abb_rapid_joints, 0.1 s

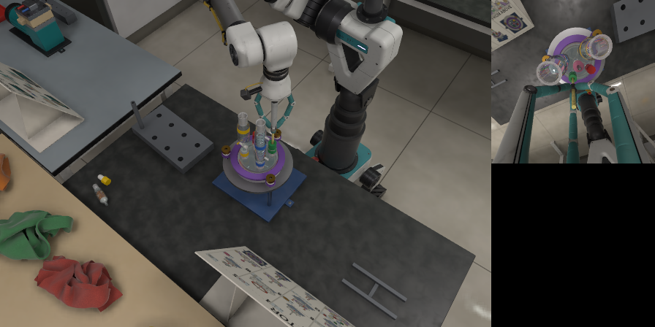R joints 136 20 -105 94 -56 88 23, 472 33 289, -2 -1 -100, -72 -70 2, 9, tips 0 -10 199, 9 6 199, -9 6 199. Torso joints 221. Base. Camera 987 510 1130, -37 -43 -82, -74 67 -2
MoveAbsJ [136.1,20.3,-105.4,93.5,-55.6,88.1,23.4], vmax, fine, tool0;
g_MoveTo 8.9;
Set_thumb [0.0,-10.4,198.5];
Set_index [9.5,5.6,198.8];
Set_middle [-9.5,5.7,198.9];
Set_torso [221.0];
Set_base [0.0,0.0,0.0];

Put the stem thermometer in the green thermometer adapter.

MoveAbsJ [134.6,20.4,-107.1,95.8,-57.2,84.9,24.4], vmax, fine, tool0;
g_MoveTo 5.8;
Set_thumb [0.0,3.7,193.5];
Set_index [-9.7,-5.9,189.6];
Set_middle [9.7,-5.8,189.6];
Set_base [0.1,0.0,0.0];
